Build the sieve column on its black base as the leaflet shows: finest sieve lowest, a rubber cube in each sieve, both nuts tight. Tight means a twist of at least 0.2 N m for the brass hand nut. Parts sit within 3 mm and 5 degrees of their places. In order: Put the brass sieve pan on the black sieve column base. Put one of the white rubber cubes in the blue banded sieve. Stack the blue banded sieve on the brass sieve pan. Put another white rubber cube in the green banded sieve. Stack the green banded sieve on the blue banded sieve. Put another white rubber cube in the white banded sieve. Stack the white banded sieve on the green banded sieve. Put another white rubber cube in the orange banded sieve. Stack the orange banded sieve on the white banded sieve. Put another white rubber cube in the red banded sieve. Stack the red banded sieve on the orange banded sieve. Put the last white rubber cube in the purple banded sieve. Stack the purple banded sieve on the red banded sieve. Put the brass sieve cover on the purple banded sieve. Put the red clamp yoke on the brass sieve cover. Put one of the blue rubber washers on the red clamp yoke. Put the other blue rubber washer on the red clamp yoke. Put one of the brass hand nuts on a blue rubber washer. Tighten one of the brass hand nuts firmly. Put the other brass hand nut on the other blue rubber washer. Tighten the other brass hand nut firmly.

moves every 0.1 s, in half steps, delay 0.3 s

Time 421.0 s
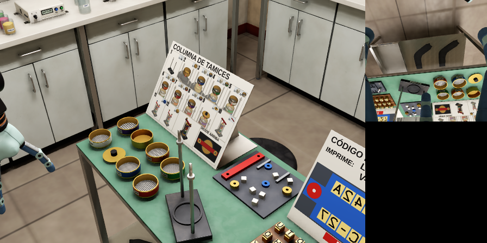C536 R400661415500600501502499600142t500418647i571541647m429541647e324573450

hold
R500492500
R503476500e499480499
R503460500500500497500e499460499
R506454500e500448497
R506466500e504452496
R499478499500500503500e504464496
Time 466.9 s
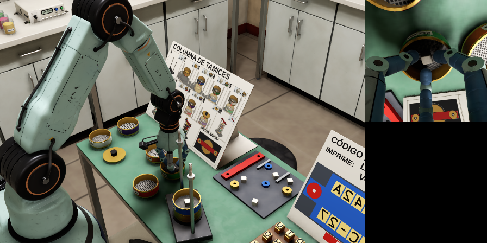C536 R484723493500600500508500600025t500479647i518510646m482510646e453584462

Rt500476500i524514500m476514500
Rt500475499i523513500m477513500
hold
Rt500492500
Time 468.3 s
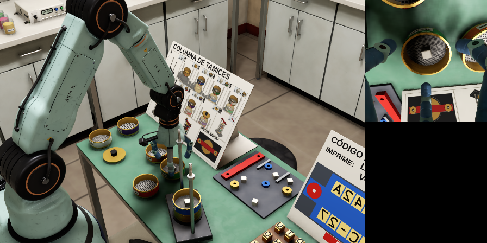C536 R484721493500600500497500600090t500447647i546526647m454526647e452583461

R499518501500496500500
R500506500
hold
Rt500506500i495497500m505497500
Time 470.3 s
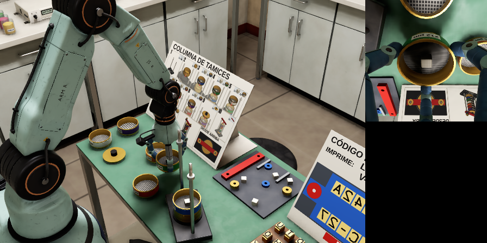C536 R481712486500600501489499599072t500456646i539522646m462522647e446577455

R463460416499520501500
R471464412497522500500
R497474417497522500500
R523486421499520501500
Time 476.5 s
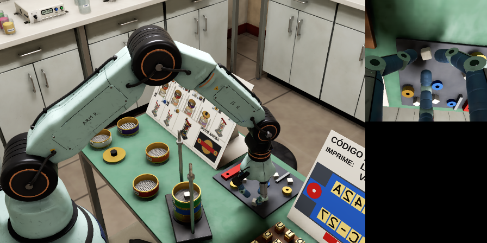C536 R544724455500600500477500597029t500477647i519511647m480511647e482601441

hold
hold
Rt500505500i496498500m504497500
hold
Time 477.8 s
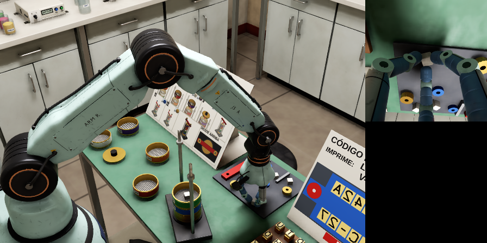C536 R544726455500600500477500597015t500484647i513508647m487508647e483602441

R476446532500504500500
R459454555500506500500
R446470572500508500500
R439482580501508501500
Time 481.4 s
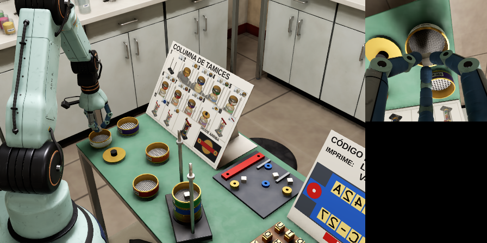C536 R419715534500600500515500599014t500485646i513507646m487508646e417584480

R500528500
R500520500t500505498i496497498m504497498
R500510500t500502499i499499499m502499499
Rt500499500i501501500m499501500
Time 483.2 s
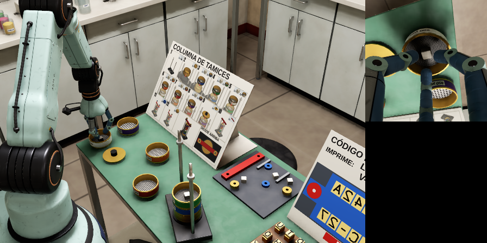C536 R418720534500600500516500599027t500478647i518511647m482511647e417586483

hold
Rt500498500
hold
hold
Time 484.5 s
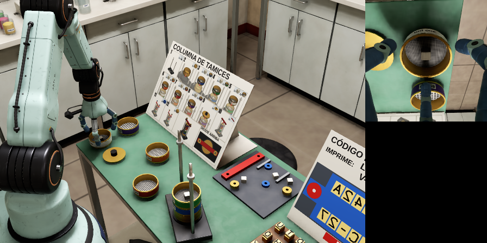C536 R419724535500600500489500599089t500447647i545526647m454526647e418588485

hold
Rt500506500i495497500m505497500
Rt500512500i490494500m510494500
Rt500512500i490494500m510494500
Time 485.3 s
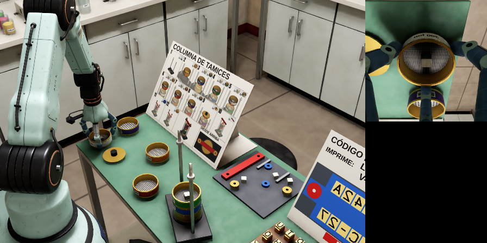C536 R419727535500600500489500599073t500456647i538522647m461522646e418590487

hold
R500494500
R500470500
R503446494
R517436472501504499500
R534440447500508500500
R547450430500510500500
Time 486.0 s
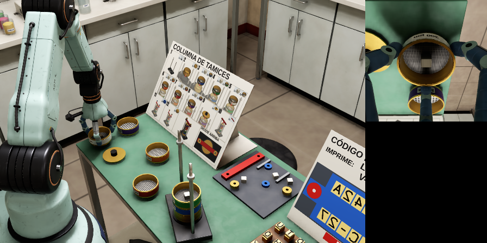C536 R419721534500600500489500599073t500456646i538522647m461522646e418586483

R553464421500510500500
R554472419499512499500
R555472418497512500500
R558474415497512500500
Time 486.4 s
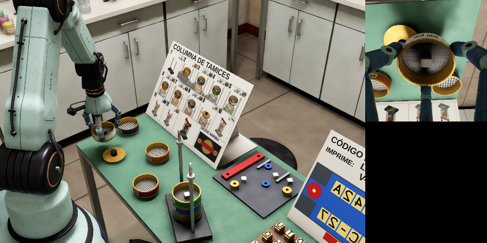C536 R427711523500600501495499600073t500456646i538522647m461522646e420578472

R561476415499512499500
R561478418499512499500
R561478418499512499500
R559482416499512499500
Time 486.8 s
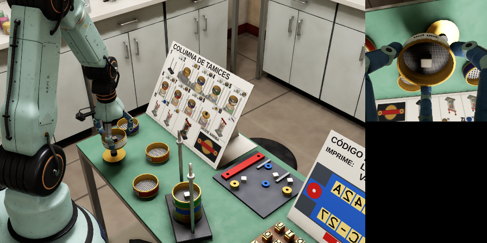C536 R441704503500600501505499600073t500456646i538522647m461522646e425570454

R558484415497512500500
R555484412497512500500
R552486412499510499500
R548488411497510497500
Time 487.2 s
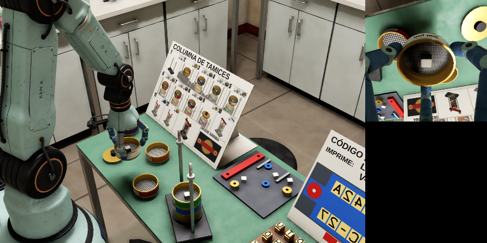C536 R454700484499600501514499599073t500456646i538522647m461522646e426566441

R546488410497512497500
R548490408499512499500
R549492412497510500500
R561492423496510499500
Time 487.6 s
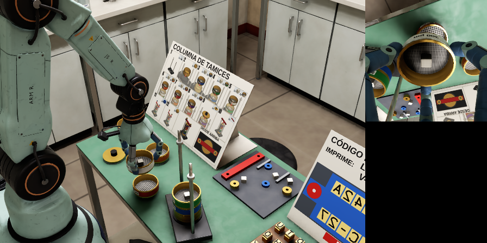C536 R463697467500600501521499598073t500456646i538522647m461522646e424564434

R573494440497508497500
R581496460499508499500
R582498477497506500500
R577500492
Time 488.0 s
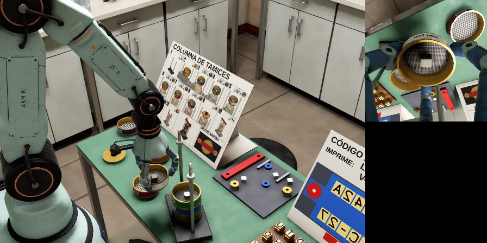C536 R478696449500600501529499596073t500456646i538522647m461522646e426564429

R564500501499502499500
R537500501
R511500499
hold
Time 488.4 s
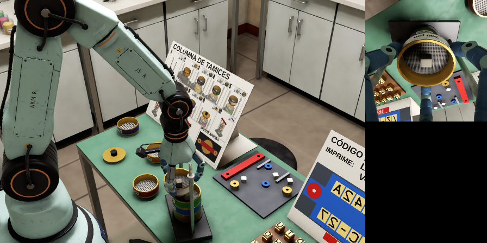C536 R494695446499600501532500595073t500456646i538522647m461522646e437567431

hold
R500516500499502499500
R500532500
R500532503
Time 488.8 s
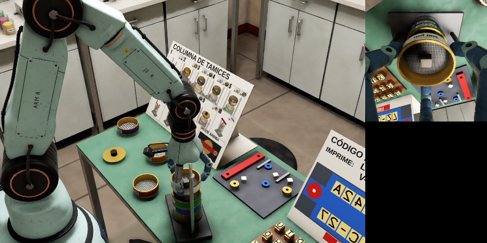C536 R495696446500600500532500595073t500456646i538522647m461522646e438567431

R500522503t500509498i487493497m512492497
R500510500t500503500i496498500m504497500
Rt500499500i501500500m499501500
R499502499t500497500i503502500m498502500
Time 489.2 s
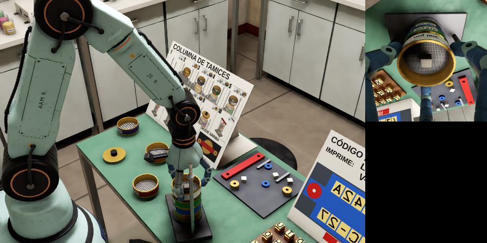C536 R495701446500600500533500594073t500456646i538522647m461522646e442569433

Rt500495500i504502500m496503500
Rt500493500i506504500m494503500
Rt500495500i504503500m496502500
Rt500498500m498501500
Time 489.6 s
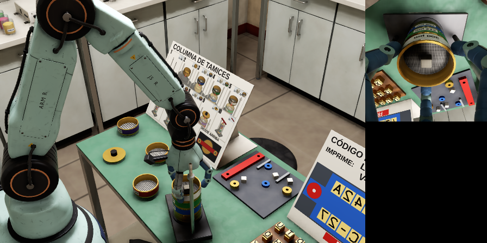C536 R495702446500600500533500594079t500453647i541524647m458524647e443570433

Ri501500500
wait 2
R500472500
R499446501t500506500i495497500m505497500
R488434511500496500500t500512500i490494500m510494500
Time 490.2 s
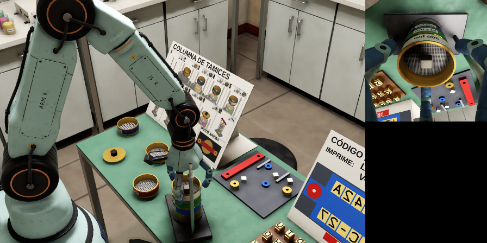C536 R495702446500600500533500594088t500448647i545526647m455526647e443570433

R479434524500490500500t500512500i490494500m510494500
R476436532500488500500t500512500i489494500m511494500
R479440535501486501500t500512500i489494500m511494500
R498450544501484501500t500512500i489494500m511494500
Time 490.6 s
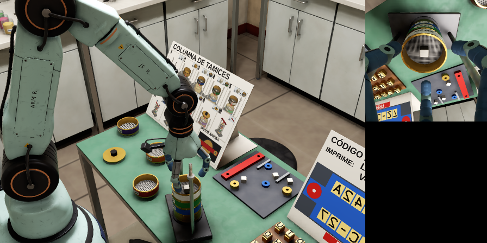C536 R493691448501600500531500595073t500457647i539522647m461522647e435566431

R521462554499484501500t500511500i489494500m511494500
R550480561499486501500t500503499i496498499m504498499
R571498561501486501500t500507498i491495497m509495497
R579512555501488501500t500502499i497498499m503498499
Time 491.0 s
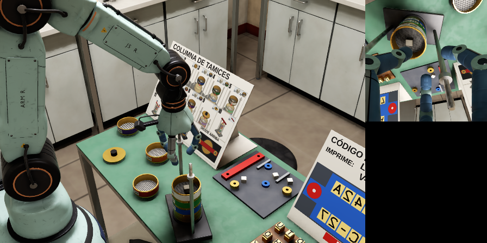C536 R492678458501600500519500598040t500473647i525514647m475514647e426564430

R582522550501488499500t500506498i492496497m508496497
R582532544501488499500t500499501i501500501m499500501
R580542537501488499500t500502500i497498500m502498500
R575558524501486499500t500497502i504502502m496502502
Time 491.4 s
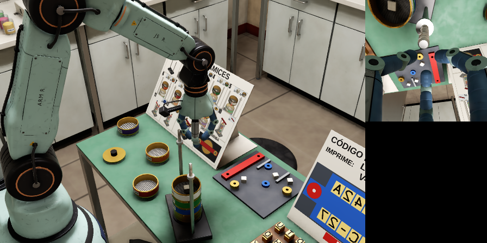C536 R508680471500600500509500600027t500478645i518511645m482511645e441570438

R569570513501486499500t500502499i497498499m503498499
R561578507501486499500t500499501i502502501m498502501
R555582501501486499500t500499501i502501501
R551588500500488497500
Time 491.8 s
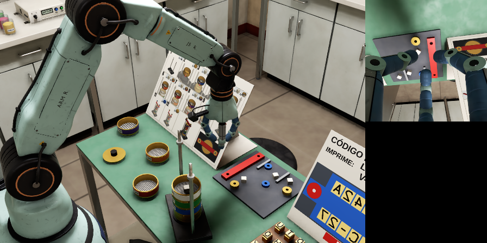C536 R524691477499600500499500600027t500478646i518510646m482510646e458580446

R548588503500488497500
R539576505501488499500
R529556504501492499500
R516532501500496497500
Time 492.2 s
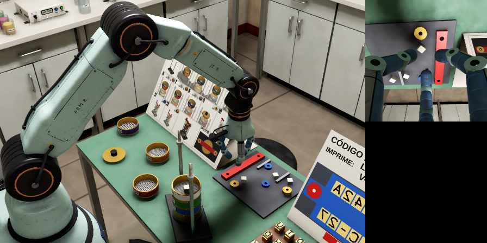C536 R535710478499600500489500599030t500477647i520511646m480512646e472593450

hold
R500500500
hold
R500502500
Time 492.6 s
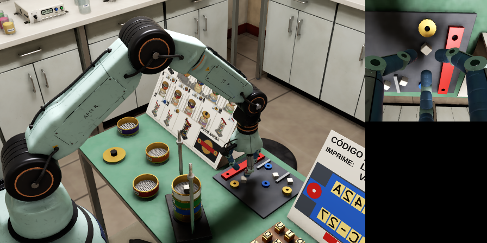C536 R539718478500600500485500599030t500477647i520511646m480512646e476599452

R500516500500498500500
R499530499500496500500
R500532500500496500500
R500526500
R500522500
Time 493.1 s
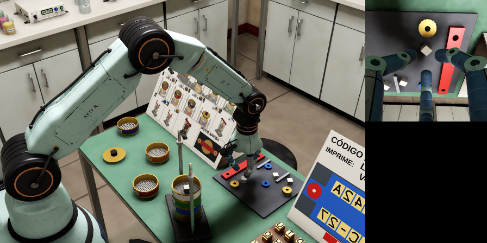C536 R539720478500600500484500599030t500477647i520511646m480512646e478601452

R500518500
R500510500
hold
hold
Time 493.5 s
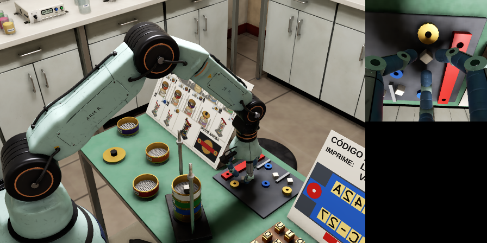C536 R539726478500600500483500598030t500477647i520511646m480512646e479604453

Rt500506500i496498500m503498500
hold
Rt500506500i496498500m504498500
Rt500506500i496498500m504498500
Rt500506500i496498500m504498500
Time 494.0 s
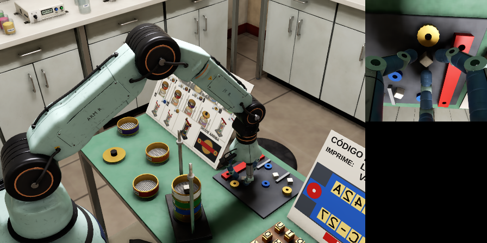C536 R539726478500600500483500598026t500480647i518510647m481511646e479604453

Rt500506500i496498500m504497500
Rt500500499i496497500m499500500
Rt500504498i497498498m503497498
R499492501t500507496i493496496m508495496
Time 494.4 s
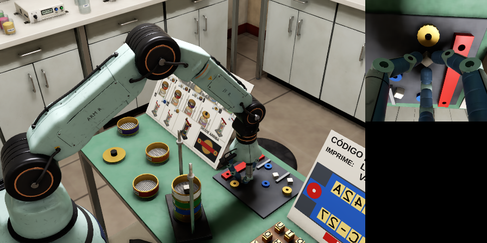C536 R539726478500600500483500598015t500487648i514508647m485509647e479604453

R500474500t500506497i496498497m506496497
R490456505500504500500t500505498
R471446514500512500500
R449448527500520500500
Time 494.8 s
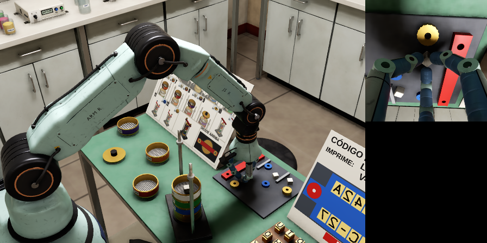C536 R539724478500600500483500598013t500488646i513507646m485509647e478602453

R428464538501526501500t500502499i498499499
R417480544501532501500t500501501i500500502m500500502
R415490544500534500500t500501502
R410496546500532500500t500502502i499499502m501500502
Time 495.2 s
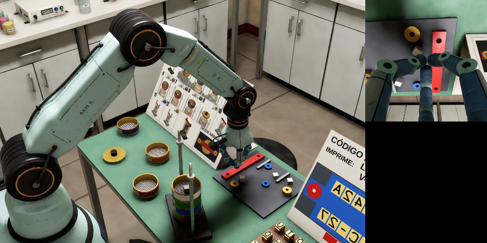C536 R531714482501600500494500600004t500492645i509506644m490506644e472595453

R409502547501530501500t500503501i497498501m503498501
R413506546501530501500i496497500m504498500
R413508546500530503500i495497500m504497500
R412506547500530503500t500502499i495497499m505497499
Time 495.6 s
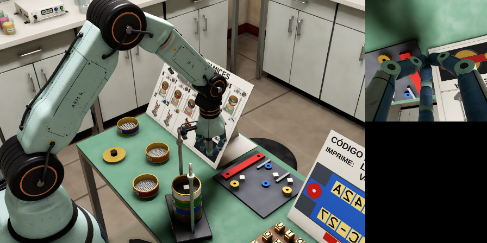C536 R512712492501600500518500598003t500494647i509506647m490506646e461587457

R412504547501532501500t500505497i494497496m505497497
R413502546501532501500t500508496i491495494m508495495
R413504546501530501500t500508496m508495495
R421504542501528501500
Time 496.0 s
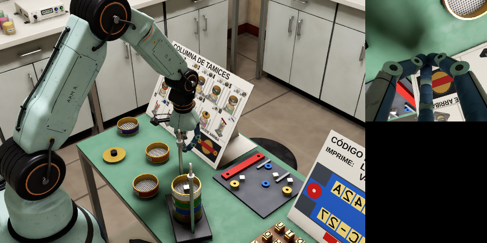C536 R492714502501600500540500592000t500494648i507504648m493504648e453584462

R438502533501522501500
R459502522501514501500i492494495
R482500508
R497500500
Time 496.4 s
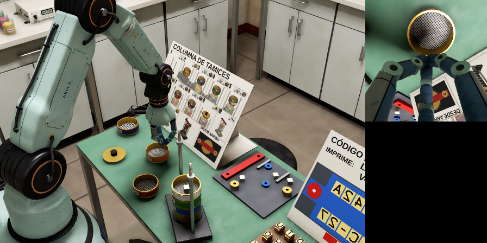C536 R475714511501600500559500581000t500495647i506505647m493504647e444582466

hold
hold
R525500487500490500500t500505497i494496496m506496496
R552500472500480500500t500496499i501500498m498501498
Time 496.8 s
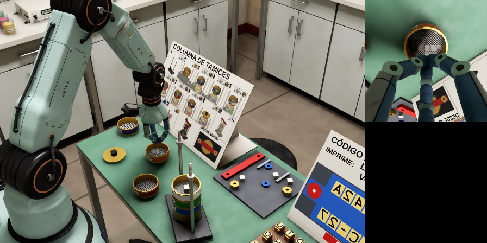C536 R471714513500600500562500578000t500495647i507504647m493504647e442582468

R570500461500472500500t500488500i510505500m490505500
R578500455500466500500t500485500i513507500m487507500
R582500450499464499500t500487500
R582498450499464499500
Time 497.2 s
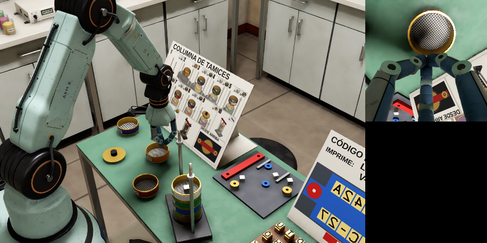C536 R480714508500600501552499586005t500490647i509505646m491506646e446582465

R582500450497464500500
R581500452499464499500
R581500455499464499500
R583498456499466499500
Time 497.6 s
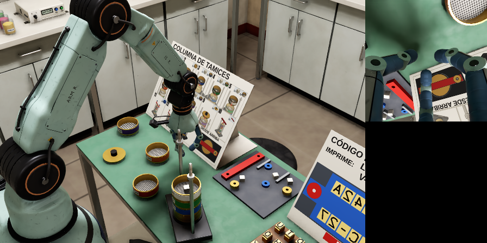C536 R496714499500600501530499596029t500477647i519511647m480511646e453584461

R587500457499464499500
R587502460499464499500
R584506463499466499500
R582512466499466499500
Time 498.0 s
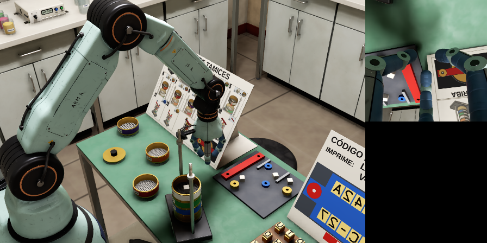C536 R514714489500600500503500600030t500477647i520512647m480512646e462587457

R571516472500470500500
R554516482501478499500
R531510490500488497500
hold
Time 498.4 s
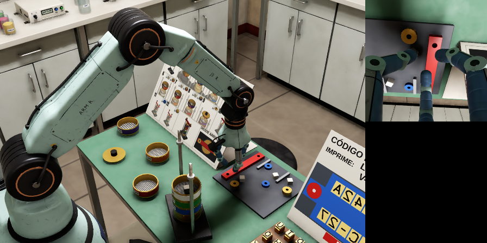C536 R534717481499600500475500597030t500477647i520512647m480512646e474597453

hold
hold
R501500501500486500500
R500502503500470500500
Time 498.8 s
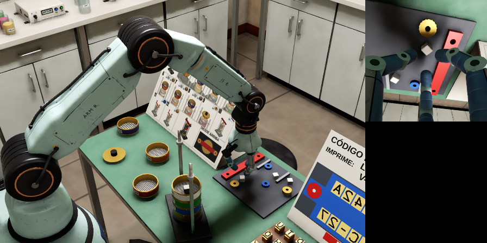C536 R538718479500600500470500595030t500477647i520512647m480512646e476599452

R500506503500464500500
R500506503500464500500
R502506504500464500500
R502510504500466500500
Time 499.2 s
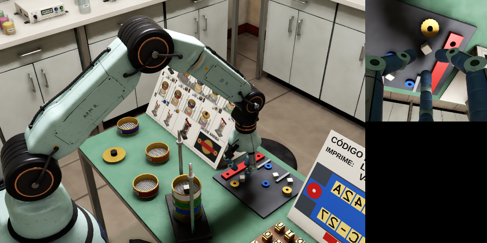C536 R538718480500600500453500588030t500477647i520512647m480512646e476599452

R501522501500474500500
R500530500500484500500
R500530500
R500526500500498500500t500504500i497498500m504498500
